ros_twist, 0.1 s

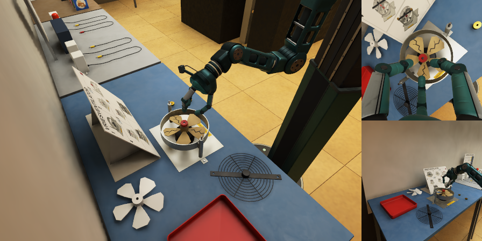R 499 130 170, 42 11 -90, -71 -58 -40, 43, tips 0 -30 152, 26 15 152, -25 15 153. Base. Camera 546 717 717, -1 -69 -72, -100 5 -4

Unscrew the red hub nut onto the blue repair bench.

twist: {linear: {x: 0.038, y: 0.011, z: -0.055}, angular: {x: -0.13, y: 0.64, z: -0.25}}
gripper: {position: 0.043}
thumb: {thumb_x: 0.000, thumb_y: 0.000, thumb_z: 0.000}
index: {index_x: 0.000, index_y: 0.000, index_z: 0.000}
middle: {middle_x: 0.000, middle_y: 0.000, middle_z: 0.000}
cmd_vel: {linear: {x: 0.000, y: 0.000}, angular: {z: 0.00}}
